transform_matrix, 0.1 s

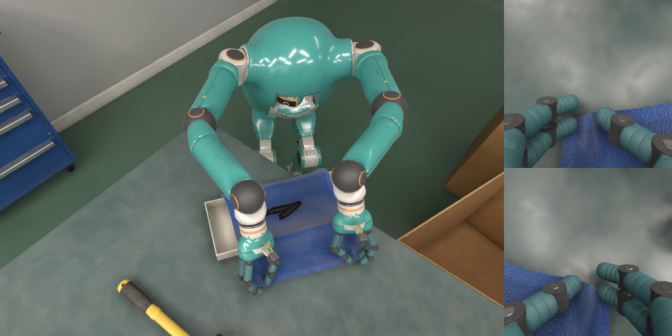R 822 -204 20, 53 9 -84, 46 -87 20, 14, tips 0 -15 145, 12 16 146, -12 16 147. L 781 36 20, 48 15 -86, -2 -98 -19, 16, tips 0 16 144, 12 -16 146, -12 -17 147. Camera 1039 -243 773, -60 5 -80, 9 100 -1
right matrix: 0.711 0.462 0.531 0.822 0.493 -0.865 0.093 -0.204 0.502 0.196 -0.842 0.020; gripper: 0.014; thumb: 0.000 -0.015 0.145; index: 0.012 0.016 0.146; middle: -0.012 0.016 0.147
left matrix: 0.877 -0.021 0.480 0.781 -0.107 -0.982 0.153 0.036 0.468 -0.186 -0.864 0.020; gripper: 0.016; thumb: 0.000 0.016 0.144; index: 0.012 -0.016 0.146; middle: -0.012 -0.017 0.147

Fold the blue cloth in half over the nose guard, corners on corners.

right matrix: 0.705 0.459 0.541 0.822 0.510 -0.858 0.064 -0.200 0.493 0.231 -0.839 0.015; gripper: 0.007; thumb: 0.000 -0.012 0.145; index: 0.012 0.012 0.147; middle: -0.012 0.010 0.147
left matrix: 0.879 -0.023 0.476 0.783 -0.127 -0.974 0.188 0.032 0.459 -0.226 -0.859 0.014; gripper: 0.009; thumb: 0.000 0.013 0.145; index: 0.012 -0.012 0.146; middle: -0.012 -0.012 0.147
